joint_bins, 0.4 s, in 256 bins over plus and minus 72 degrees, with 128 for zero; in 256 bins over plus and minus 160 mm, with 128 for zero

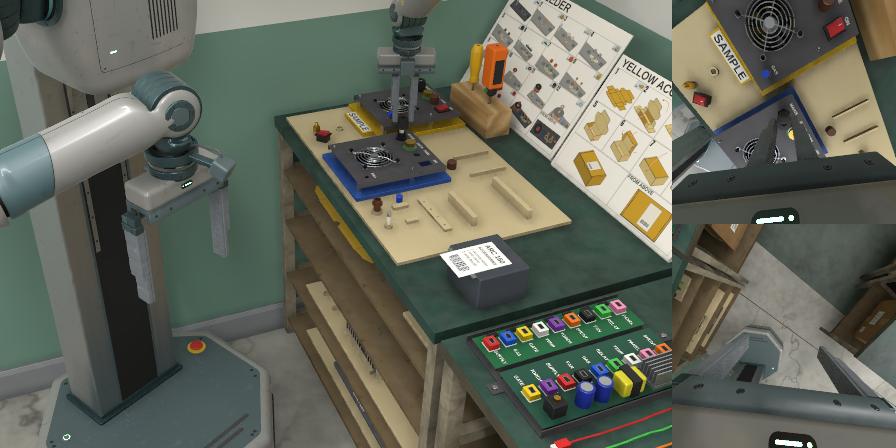R joints 66 49 -69 129 -100 102 -104, 467 -231 300, 0 0 -100, 0 -100 0, 128. L joints 93 36 132 110 -74 -48 160, 210 661 111, 0 0 -100, 76 66 0, 27. Torso joints 841. Base. Camera 1230 -819 1027, -52 63 -57, 77 64 1

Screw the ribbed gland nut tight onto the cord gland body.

128 128 128 128 128 128 128 255 128 128 128 128 128 129 131 48 128 128 128 128
